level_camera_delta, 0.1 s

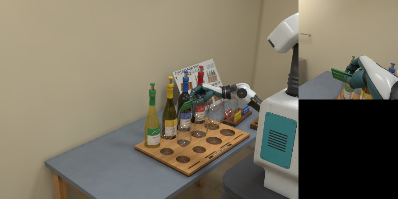R 203 659 1536, -75 64 -15, -60 -57 56, 1, tips 17 43 123, 22 60 124, 4 58 123, -10 40 66, -22 39 59. Base. Camera 989, 0 39 92, 100 0 0

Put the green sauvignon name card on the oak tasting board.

R497502503500500500499t500506497i500497500m500498499r500500500l500500500 B487500501
